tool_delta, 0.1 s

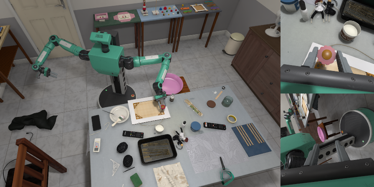R -936 1365 1293, 88 47 -11, -46 88 6, 42. L 206 1400 911, 27 72 -64, -92 1 -38, 47. Base. Camera 1545, -1 80 61, 100 1 0

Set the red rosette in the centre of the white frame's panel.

R500500500500500500500 L500500500500500500497 B471460486
